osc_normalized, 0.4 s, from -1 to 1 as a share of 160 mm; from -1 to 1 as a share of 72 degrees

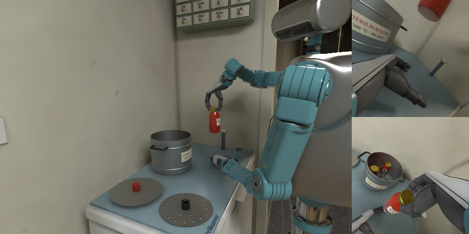R 450 -137 332, -1 0 -100, 99 -17 -1, 36, tips 15 18 124, 24 70 125, 6 68 125. L 403 -179 55, 3 -96 -28, -100 -3 0, 95, tips 15 8 124, 21 -102 125, 5 -102 125. Base. Camera -12 837 504, 57 -80 -19, -81 -58 -4

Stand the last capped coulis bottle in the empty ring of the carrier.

[0.650, 0.216, 0.030, 0.003, -0.006, 0.069, 0.56, 0.000, 0.000, 0.000, 0.000, 0.000, 0.000, 0.000, 0.000, 0.000, 0.000, 0.000, 0.000, 0.000, 0.000, 0.000, -0.98, 0.000, 0.000, 0.000, 0.000, 0.000, 0.000, 0.000, 0.000, 0.000, 0.000, 0.000, 0.000]
